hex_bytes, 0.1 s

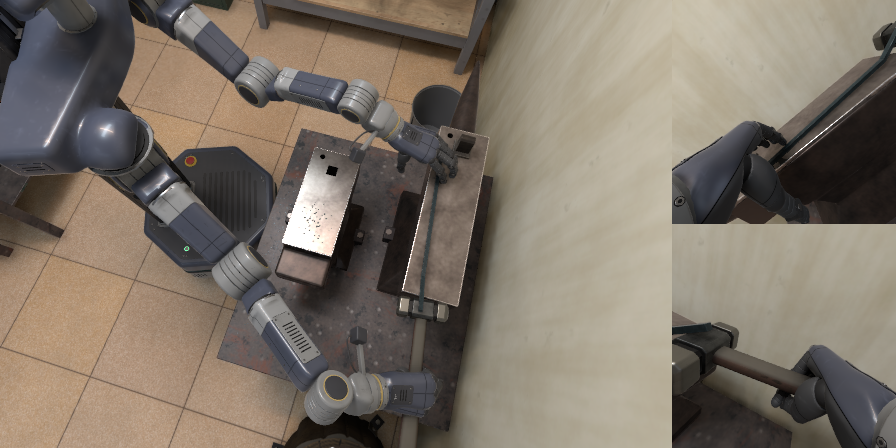R 181 834 -25, 43 87 23, 90 -39 -21, 0, tips 11 45 117, 22 25 112, 6 41 78, -10 38 71, -24 37 65. L 208 813 403, 34 93 -14, -85 37 37, 96, tips 15 12 123, 21 -92 127, 4 -106 125, -13 -107 122, -28 -103 103. Camera 1646, 0 95 32, 100 0 0

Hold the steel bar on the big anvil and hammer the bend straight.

7F480A814800800800FFF8008008008008008008008008008008008008008008008587A77DA82D7E07EF31E80077380D7FE85280080086780D80086680080084D826
